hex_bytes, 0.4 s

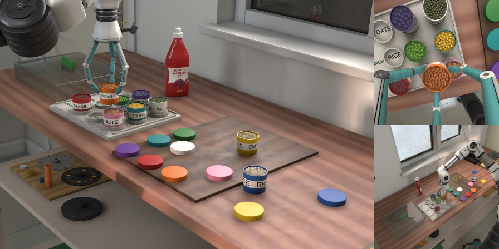R -218 552 1656, 0 100 0, -10 0 -99, 53, tips 0 -33 199, 28 17 200, -29 16 199. Base. Camera 1603, 1 37 93, 100 -2 0

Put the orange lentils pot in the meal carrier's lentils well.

691766811803812533C73800800800800800800800800800800800800
